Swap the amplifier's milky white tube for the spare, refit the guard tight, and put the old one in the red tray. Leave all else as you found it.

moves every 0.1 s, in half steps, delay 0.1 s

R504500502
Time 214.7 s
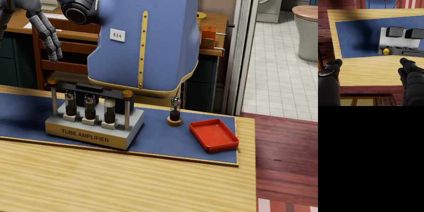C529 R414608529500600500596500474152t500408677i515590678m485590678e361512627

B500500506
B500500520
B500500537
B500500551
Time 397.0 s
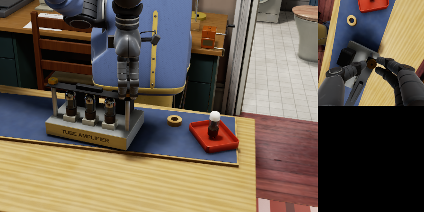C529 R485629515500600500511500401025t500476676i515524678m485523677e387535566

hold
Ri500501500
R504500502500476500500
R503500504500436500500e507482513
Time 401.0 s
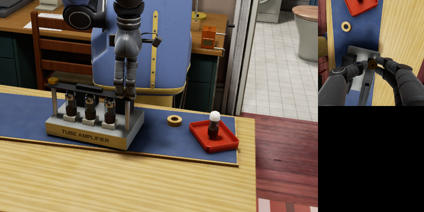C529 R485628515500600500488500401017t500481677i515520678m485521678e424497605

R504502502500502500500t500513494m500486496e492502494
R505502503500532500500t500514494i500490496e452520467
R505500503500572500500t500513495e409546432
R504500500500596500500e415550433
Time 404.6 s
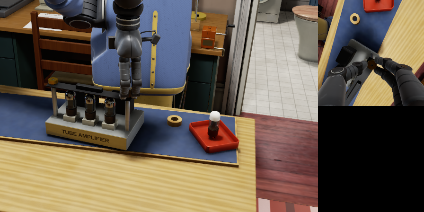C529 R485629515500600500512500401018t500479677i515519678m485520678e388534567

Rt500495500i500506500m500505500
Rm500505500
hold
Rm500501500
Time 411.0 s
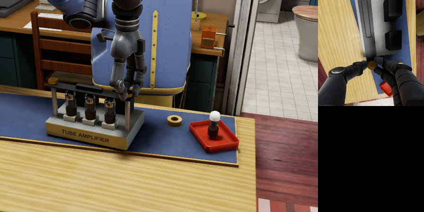C529 R484629514501600500560500580014t500481676i515517677m485518678e390528571

R503498504500598500500
R503498504502598501500e494518486
R503498504502598501500
R504498504502598501500e496516487
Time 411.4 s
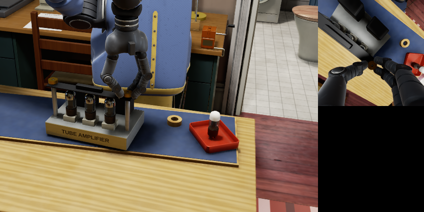C529 R484629514500600500598500519014t500481676i515517677m485518678e388533568

R503498504500598500500
R504498502500594500500e500504496
R504498502500590500500e506486510
R505498503500590500500e505490507
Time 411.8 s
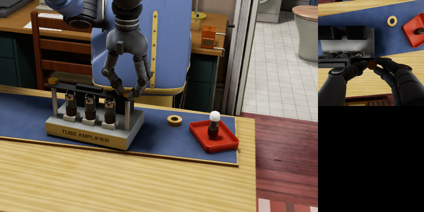C529 R484629515500600500587500451014t500481676i515517677m485518678e388534567

R504498502500594500500
R504498502502596501500t500509497i500496499m500493497e497516487
R504498502502592501500t500501500i500499500m500499500
R504496500500586500500t500499500i500501500m500501500e504488509
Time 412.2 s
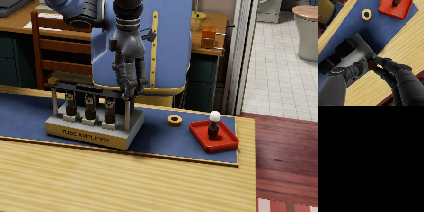C529 R485629515500600500528500404016t500480677i515517677m485519678e387537565

R502496501500556500500t500498500i500503500m500502500e506474519
R503496504500522500500t500498499i500504500m500504500
Rt500496500i500505500m500506500
Rt500496500i500506500
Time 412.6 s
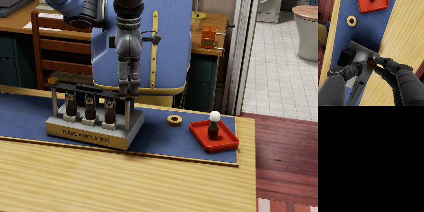C529 R485628515500600500511500401022t500477676i515521677m485522678e388534567

Ri500504500
hold
R503502504500496500500
R501500503498464499500
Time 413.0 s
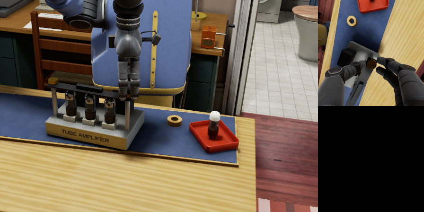C529 R485629515500600500512500401028t500474677i515525678m485525679e388534567

R499498502498426499500e505480516
R501498503499406502500i500500501
R502500501499402502500e513474520
R503500499498402499500
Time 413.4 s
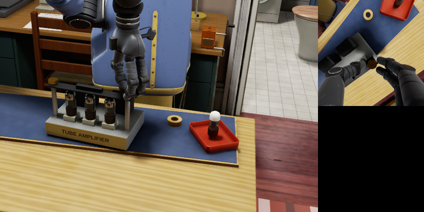C529 R485628515500600500568500427029t500474677i515525678m485525679e390529570

R500500500498402499500e506478519
R500500500500402500500
R502500501500402500500e513476520
R502502501498402499500
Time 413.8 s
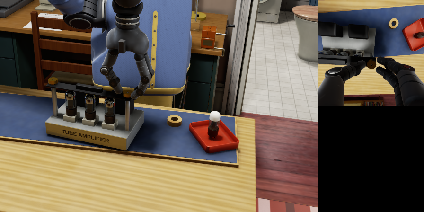C529 R485628514500600500600500491029t500474677i515525678m485525679e392525574

R502500501498402499500e513474522
R503500499497402501500
R504500500497402501500
R504502502500402500500e518476522
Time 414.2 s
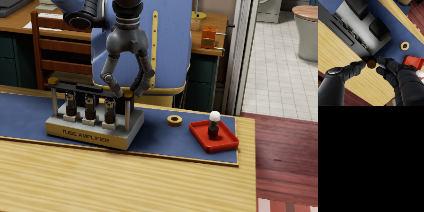C529 R485628514500600500574500568029t500474677i515525678m485525679e395520578

R502502501500400500500
R504498502498398499500e521472526
R505500503498398499500
R505500503498398499500e525472526
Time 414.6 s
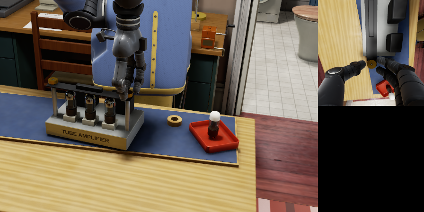C529 R485628514500600500516500599029t500474677i515525678m485525679e399514583

R504502502498398499500
R504500502498396499500
R503500504498398499500e529474528
R504500504498398499500
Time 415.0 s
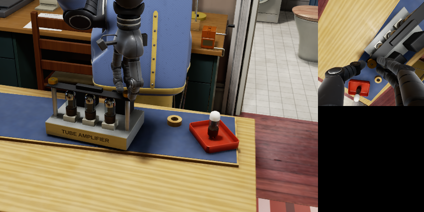C529 R485628514500600500443500582029t500474677i515525678m485525679e405509589

R504500504498398499500
R504500502498398499500e532476529
R503502504498398499500
R502500505498398499500
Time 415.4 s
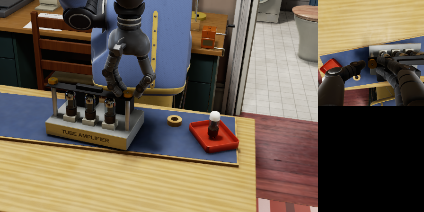C529 R486628514500600500402500520029t500474677i515525678m485525679e412503595

R502500505498398499500
R503500504498396499500e540476531
R502502505499398502500
R502502505499400502500
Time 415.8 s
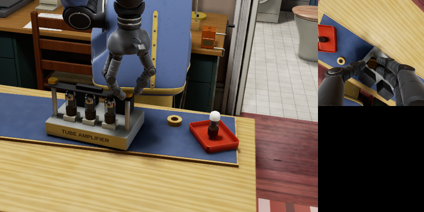C529 R486628515500600500421500438029t500474677i515525678m485525679e420498602

R500504504498404499500t500502500i500497500m500497500
R499504502499408497500t500505500i500494500m500494500e506496510
R499504502500408500500e496502498
R499504502500424500500t500505500i500494499m500494499e496502496
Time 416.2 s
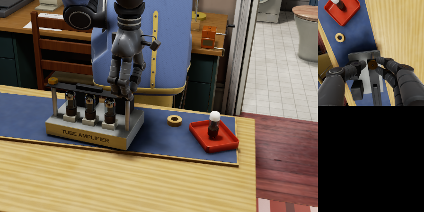C529 R485629515500600500471500404020t500478677i515520679m485521679e423497604

R504502502500460500500t500502500i500499499m500499499
Rt500503499i500497499m500497499
Rt500508496i500493497m500493497
Rt500513494i500489496m500488496
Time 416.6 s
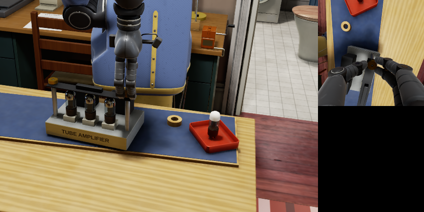C529 R485629515500600500489500401017t500480676i515519678m485520678e423497604

R504500502500520500500i500489496e470512480
R504500502500560500500e419540442
R504500502500592500500t500511496m500488496e410552430
R504498500500604500500
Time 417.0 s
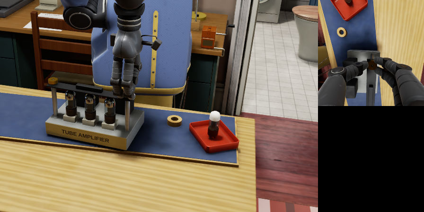C529 R485629515500600500453500412014t500481675i515517677m485518677e411503595

R505498503502604501500
R505498503502604501500
R504500502502604501500
R502498501500604500500e478524473
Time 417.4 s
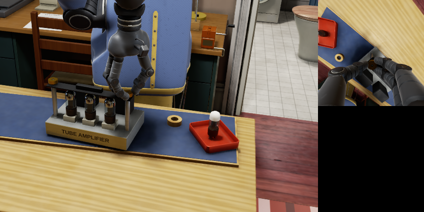C529 R486629514500600500405500470014t500481676i515517677m485518678e404510588

R502498501500602500500
R502498501502602501500
R502500501502604501500e482524473
R502498501502604501500
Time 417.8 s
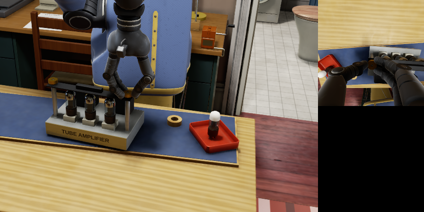C529 R486629514500600500411500545014t500481676i515517677m485518678e399515582

R501498503500602500500
R501498503500600500500e483524480
R501498503502600501500
R503498504502600501500
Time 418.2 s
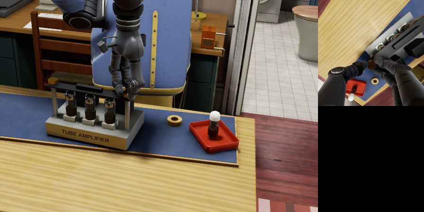C529 R485629513501600500466500594014t500481676i515517677m485518678e395521577

R501498503502598501500e489522481
R501498503500598500500
R503498504500598500500
R501498503502598501500e493520483
